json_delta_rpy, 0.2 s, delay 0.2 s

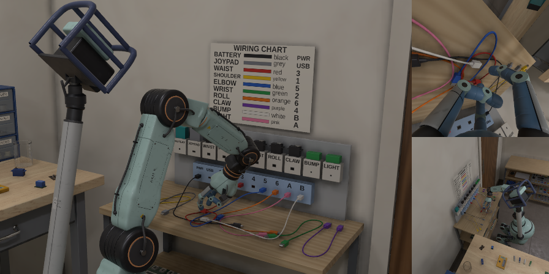R 405 14 58, -1 52 -85, 0 85 52, 38, tips 0 28 102, 22 13 147, -23 13 147. Base. Camera -942 -800 652, 83 51 -22, 53 -85 1

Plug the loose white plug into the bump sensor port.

{"arm": {"position": {"x": 0.5, "y": 0.3, "z": -16.2}, "rotation": {"roll": 0.0, "pitch": 0.0, "yaw": 0.3}}}
